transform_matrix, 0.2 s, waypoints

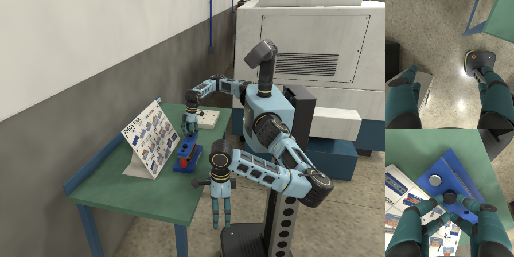R 406 -180 999, 14 11 -98, -60 80 0, 19, tips 18 -17 130, 19 18 131, -19 5 126, -19 -5 126. L 299 481 1080, 0 0 -100, 0 -100 0, 112, tips 19 66 131, 19 -66 131, -19 -66 131, -19 66 131. Base. Camera 379 1137 1738, 0 -88 -47, -100 1 -3
right matrix: -0.789 -0.597 0.144 0.406 -0.587 0.802 0.109 -0.180 -0.180 0.002 -0.984 0.999; gripper: 0.019; thumb: 0.018 -0.017 0.130; index: 0.019 0.018 0.131; middle: -0.019 0.005 0.126; ring: -0.019 -0.005 0.126
left matrix: 1.000 0.000 -0.002 0.299 0.000 -1.000 0.000 0.481 -0.002 0.000 -1.000 1.080; gripper: 0.112; thumb: 0.019 0.066 0.131; index: 0.019 -0.066 0.131; middle: -0.019 -0.066 0.131; ring: -0.019 0.066 0.131
base: 0.000 0.000 0.000

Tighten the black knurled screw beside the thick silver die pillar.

right matrix: -0.859 -0.487 0.156 0.407 -0.479 0.873 0.088 -0.182 -0.179 0.001 -0.984 1.000; gripper: 0.004; thumb: 0.018 0.004 0.120; index: 0.020 -0.016 0.112; middle: -0.019 -0.014 0.114; ring: -0.019 0.012 0.115
left matrix: 1.000 -0.001 -0.001 0.299 -0.001 -1.000 0.001 0.481 -0.001 -0.001 -1.000 1.081
